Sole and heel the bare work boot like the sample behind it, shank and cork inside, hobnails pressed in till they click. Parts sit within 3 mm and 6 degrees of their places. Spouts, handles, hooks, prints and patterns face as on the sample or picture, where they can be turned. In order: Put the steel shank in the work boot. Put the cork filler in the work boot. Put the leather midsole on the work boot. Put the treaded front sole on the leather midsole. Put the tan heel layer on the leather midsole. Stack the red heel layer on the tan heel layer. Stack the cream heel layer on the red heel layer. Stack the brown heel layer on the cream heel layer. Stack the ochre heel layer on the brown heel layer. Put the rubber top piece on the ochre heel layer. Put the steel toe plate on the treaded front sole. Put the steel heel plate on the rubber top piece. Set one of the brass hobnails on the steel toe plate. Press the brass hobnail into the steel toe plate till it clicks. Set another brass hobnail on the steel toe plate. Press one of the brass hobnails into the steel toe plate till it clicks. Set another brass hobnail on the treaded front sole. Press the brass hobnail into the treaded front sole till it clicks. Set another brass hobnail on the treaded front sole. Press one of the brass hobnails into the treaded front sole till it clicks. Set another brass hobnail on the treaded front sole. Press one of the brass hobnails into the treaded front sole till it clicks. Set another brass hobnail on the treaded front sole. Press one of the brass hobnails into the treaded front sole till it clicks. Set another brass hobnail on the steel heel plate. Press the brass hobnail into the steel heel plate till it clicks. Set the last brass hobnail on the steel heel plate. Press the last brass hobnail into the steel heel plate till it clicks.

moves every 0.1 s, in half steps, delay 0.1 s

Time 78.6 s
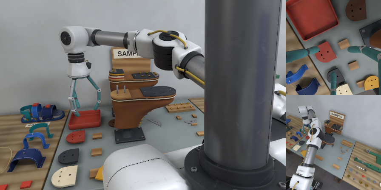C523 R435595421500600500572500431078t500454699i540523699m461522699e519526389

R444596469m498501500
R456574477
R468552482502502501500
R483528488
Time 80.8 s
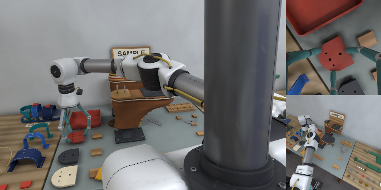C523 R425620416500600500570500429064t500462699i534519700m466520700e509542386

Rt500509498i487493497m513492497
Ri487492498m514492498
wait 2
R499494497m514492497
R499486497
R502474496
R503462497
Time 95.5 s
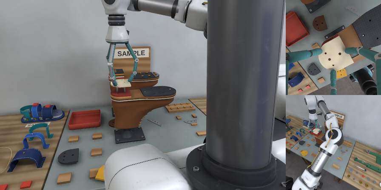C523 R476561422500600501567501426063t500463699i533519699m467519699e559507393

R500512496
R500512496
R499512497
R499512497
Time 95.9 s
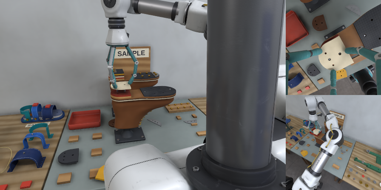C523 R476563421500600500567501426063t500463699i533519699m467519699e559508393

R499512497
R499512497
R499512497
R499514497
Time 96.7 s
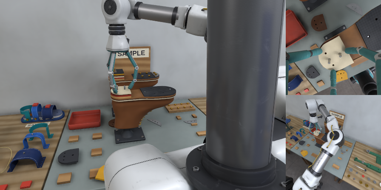C523 R476568422500600500567501426063t500463699i533519699m467519699e560511394

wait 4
Rt500507499i490494498m510494498
Rt500501500i497498499m503498499
Rt500495500i502502500m497502500
Rt500494500i504503500m496503500
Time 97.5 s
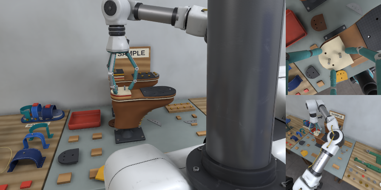C523 R476569421500600500567500426063t500463699i533519699m467519699e560511394

Rt500494501m495503501
Rt500498501i504502501m496503501
Ri501501500m499501500
Rt500501500
Ri499500500m501499500
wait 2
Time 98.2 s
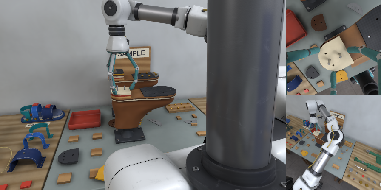C523 R476569422500600500567501426073t500457700i537522699m463521700e560511394

R497488497
R496476498500498500500
R484470506500490500500
R469472517500480500500
R446486534500464500500
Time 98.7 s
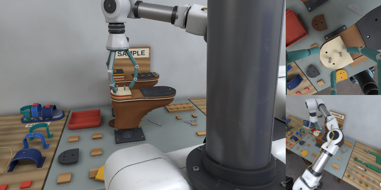C523 R475566422499600500568501427073t500457700i537522700m463521700e559510394

R428500547500450500500
R419520557501436498500
R419534561503428499500
R431548560503424499500
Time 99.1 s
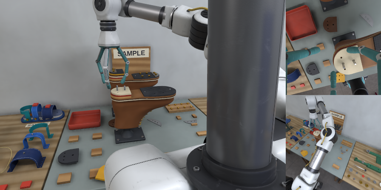C523 R465565429500600499584500446073t500457700i537522700m463521700e545513393

R445558557502422501500
R461566551502420501500
R471572546502420501500
R483576540502420501500
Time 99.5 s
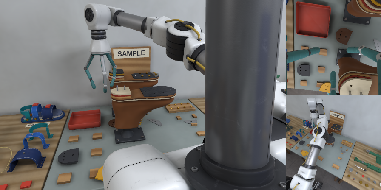C523 R455575439500600499599500488073t500457700i537522700m463521700e528521391

R492580534502422501500
R504586526502422501500
R518594519502422501500t500498500i502501500m498501500
R531600513502420501500
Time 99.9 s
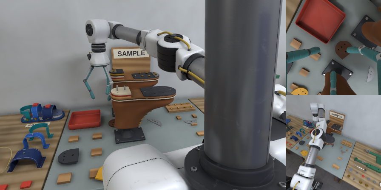C523 R453589446500600500594500533073t500457700i537522700m463521700e523530392

R540604508500422500500t500498500i502501500m498501500
R544598508500430500500
R544588508500440500500t500499500m499501500e546538524
R537566505500454500500
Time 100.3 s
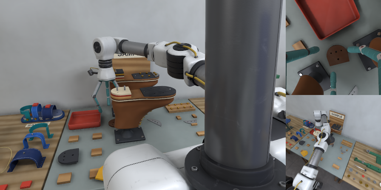C523 R459606449500600500570500571077t500455700i539523699m461522700e533537397

R527548503500468500500
R515526500500482500500
hold
hold
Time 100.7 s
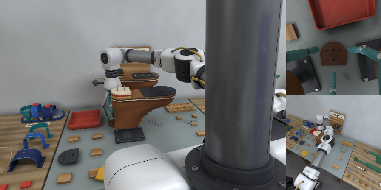C523 R464616450500600500553500585078t500454700i539523699m461523700e539540400

hold
R499510497
R499524497
R499532497
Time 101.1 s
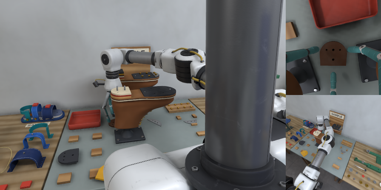C523 R464617450500600500552500585078t500454700i539523699m461523700e539541400

R499530497t500503500i498499500m502499500
R499522497t500505499i495496499m506497499
R499514497t500502500i499499500m502499500
hold
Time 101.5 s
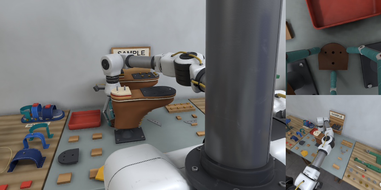C523 R464622450500600500552500585070t500458699i536521699m464521699e539544400

R500502496
hold
Rt500506500i495497500m505497500
R499498497t500511500i490494500m510494500
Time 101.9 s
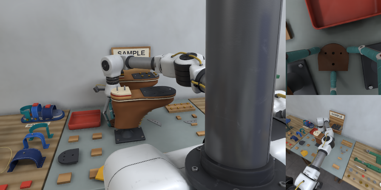C523 R464623450500600500552500585072t500457700i537521699m463522700e539544400

Rt500501500i495497500m501499500
Rt500505499i493496499m507496499
Rt500508498i489494497m512493497
Rt500510498i487493497m514493497
Rt500510498
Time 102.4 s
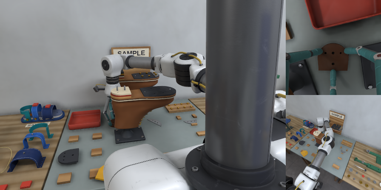C523 R464623450500600500552500585061t500464699i532518699m467519699e539544400

Rm514492497
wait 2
R499494497
R500486496
R500474496
R500462496
R500448496500498500500
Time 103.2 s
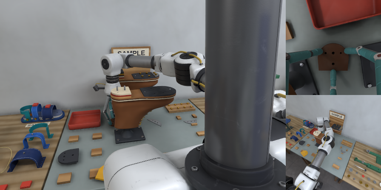C523 R464621450500600500552500585061t500464699i532518699m467519699e539543400

R500436496500494500500
R501414494500492500500
R502394494500490500500
R504378495500488500500
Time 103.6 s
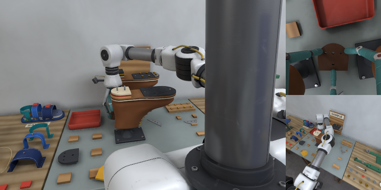C523 R464610450500600500549500587061t500464699i532518699m467519699e539539400

R507370494500486500500
R509368493501486498500
R510364491501486498500
R513366486501486498500
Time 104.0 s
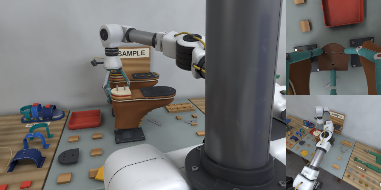C523 R465588450500600500542500591061t500464699i532518699m467519699e538529397

R514368478500486500500
R519380460500488500500
R523394442500490500500
R528416419498492499500
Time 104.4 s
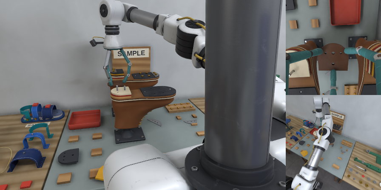C523 R468567446500600500535500594061t500464699i532518699m467519699e537519394

R534438401498494499500e572456498
R531466396
R528488403500496500500
R520502424
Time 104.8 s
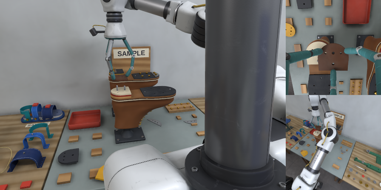C523 R473558431500600501532499595061t500464699i532518699m467519699e549510393

R515508445498498499500
R507506468
hold
hold
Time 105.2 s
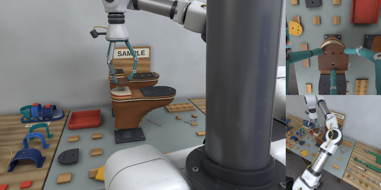C523 R476559422500600500531500595061t500464699i532518699m467519699e557510394

hold
hold
R499502497
R499504497
R499508497
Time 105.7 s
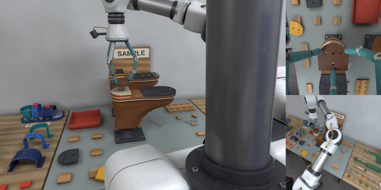C523 R476559422500600500531500595061t500464699i532518699m467519699e557510394

R499510497
R499512497
R499512497
R499512497
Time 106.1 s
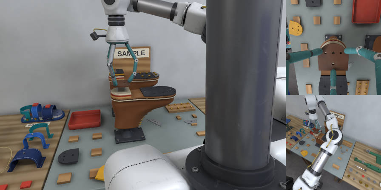C523 R476561422500600500531500595061t500464699i532518699m467519699e558511394

R499512497
R499514497
R499514497
R499514497
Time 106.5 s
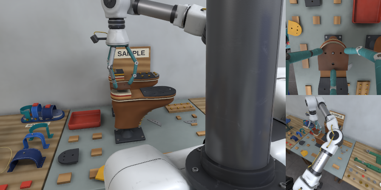C523 R476563422500600500531500595061t500464699i532518699m467519699e558512395

R497512497
R497512497
R497510497
R499508497
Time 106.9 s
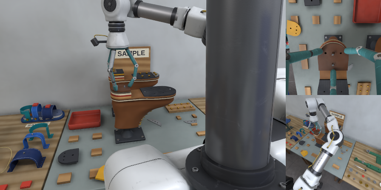C523 R476566422500600500531500595061t500464699i532518699m467519699e559513395

hold
hold
hold
hold
hold
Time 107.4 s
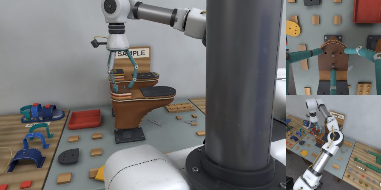C523 R476567422500600500531500595061t500464699i532518699m467519699e559514396

Rt500508499i490495498m511494498
Rt500501500i496499499m504498499
Rt500496500i502502500m498501500
Rt500494500i504503500m496502500
Rt500494500i505504500m496503500
Rm496503500
Rt500500501i501500500m499501500
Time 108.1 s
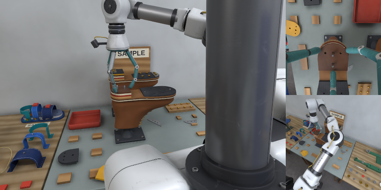C523 R476567422500600500531500595071t500458699i536521699m464521699e559514396

Rt500501500
hold
Rm501500500
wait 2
R498486495
R497474492
R490466478500508500500
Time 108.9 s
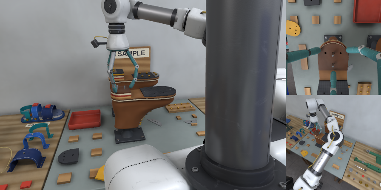C523 R476566422500600500531500595071t500459699i537521699m464521699e559514395

R481468459500520500500
R471482431499538502500
R463496408498552504500
R462520395498564506500e504490495
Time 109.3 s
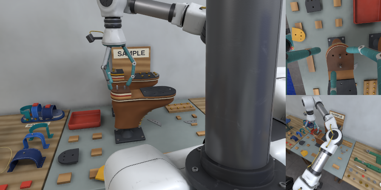C523 R473562415499600500543501590071t500459699i537521699m464521699e557511394

R468540393495572507500
R479562402495578507500
R490574411494580508500
R498584423492580508500
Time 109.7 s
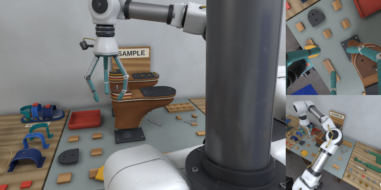C523 R467569398496600499576504565071t500459699i537521699m464521699e558509393

R505586428490580509500
R507590433491580507500e531516509
R510592435489580506500e529516508
R510592437489578506500e521516507
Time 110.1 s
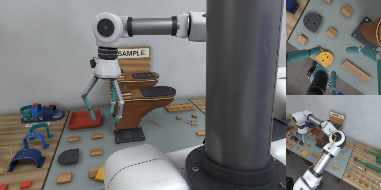C523 R468584386490599498597510524071t500459699i537521699m464521699e563512395

R512594437487578505500t500497500i502502500m498501500e518518508
R511594439488578503500
R513592440488578502500t500497500m498501500
R511584444489572500500
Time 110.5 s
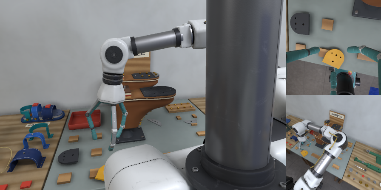C523 R470601376486599496597513478075t500456699i538522699m462522699e566514396

R510574452489562500500m499500500
R506558461492548499500
R504540471494534499500
R501522483498520499500
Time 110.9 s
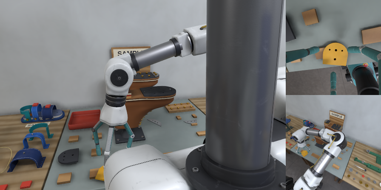C523 R471613368485599496583511446076t500455699i538522699m461522699e564515396

hold
R499502497500504500500
R499498497
hold
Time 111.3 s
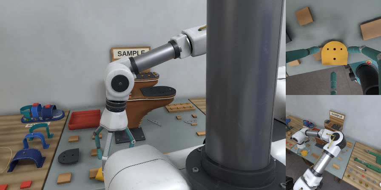C523 R471615367485599496580510440076t500455699i538522699m461522699e562515396

hold
R501510498
R501524498
R501532498
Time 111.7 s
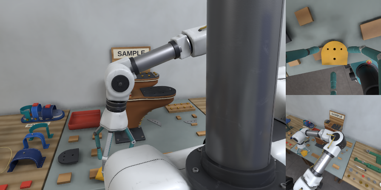C523 R471616367485599496580510440076t500455699i538522699m461522699e562516397

R499530497t500503500i498499500m502499500
R496522498t500504500i495497500m505497500
R497516497t500502500i499499500m502499500
hold
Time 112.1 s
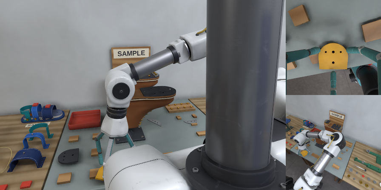C523 R471621367485599496580510440070t500458699i535521699m464520699e561518398

hold
hold
Rt500502500i498499500m502499500
Rt500508500i493496500m507496500
Rt500512500i490494500m510494500
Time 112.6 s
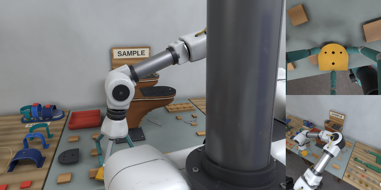C523 R471622367485599496580510440069t500459699i536521699m465520699e561519398

Rt500501500i499499500m502499500
Rt500504499i493496499m507496499
R498502499t500508498i488493497m512493497
Rm513493497
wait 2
R499494497
R499486497
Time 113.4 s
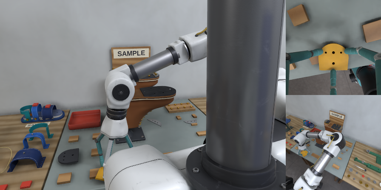C523 R471621367485599496580510440059t500465699i532518699m468518699e561519398

R498474499500498500500e508486497
R498464499502496501500
R499450506503488499500
R500436515504478500500
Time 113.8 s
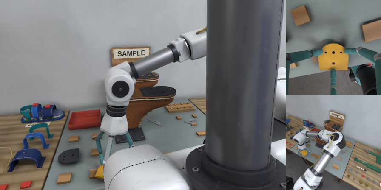C523 R471618367485599496580510441059t500465699i532518699m468518700e561517397

R503416529507460499500
R502400540510446498500
R503388549511434496500
R503384554511428496500
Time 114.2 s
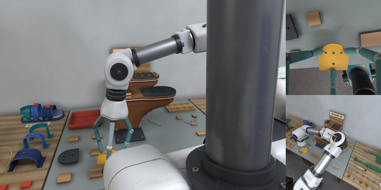C523 R472606372486599497590512458059t500465699i532518699m468518700e566514396

R504384556509424495500e517484492
R506384557509422493500
R505386559509422493500
R503390558509422493500
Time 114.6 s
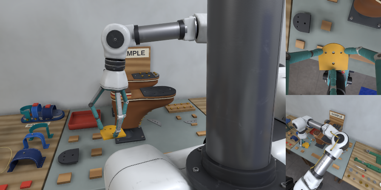C523 R473587381490599497599510499059t500465699i532518699m468518700e568511394

R504396563508422492500
R504402567508422492500
R505410574508422492500e475486493
R505422580507422494500e476492496
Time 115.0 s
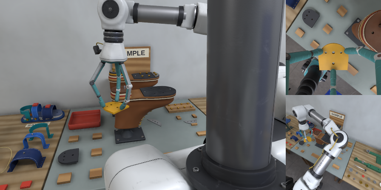C523 R474569392495600498590505544059t500465699i532518699m468518700e566508393

R505440589505422493500e475498498
R505458596504422495500e472508503
R504480593502428496500e473514506
R503496584503438497500
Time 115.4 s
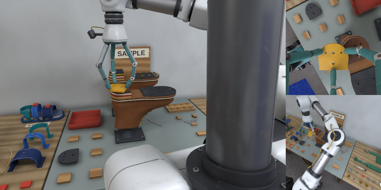C523 R476558407499600499562501579059t500465699i532518699m468518700e561507392

R503506564503452499500
R500510546503466499500
R499506523
hold
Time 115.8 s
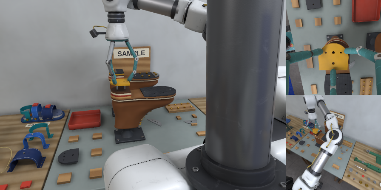C523 R476558420500600500535501594059t500465699i532518699m468518700e558510394

hold
R499498497502498501500
hold
hold
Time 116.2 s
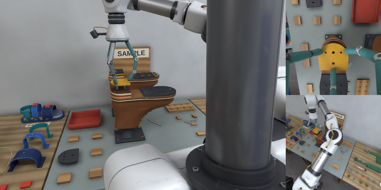C523 R476559422500600500532500595059t500465699i532518699m468518700e558510394

hold
R499500497
R499502497501502498500
R499506497
R500510496
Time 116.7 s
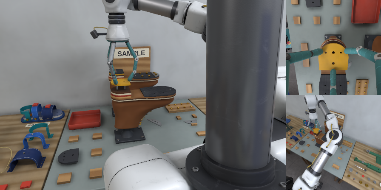C523 R476559422500600500531500595059t500465699i532518699m468518700e558510394

R498512495
R500512496
R499512497
R499512497
